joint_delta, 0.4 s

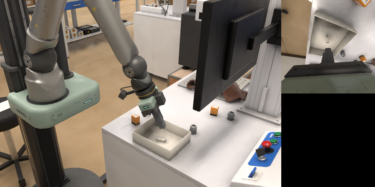R joints -5 26 12 127 0 4 -12, 504 146 75, 36 19 -91, -45 89 0, 0. Torso joints 476. Camera 927 -447 588, -58 66 -48, 76 65 -1

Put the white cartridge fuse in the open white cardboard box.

R507474509500503525501538
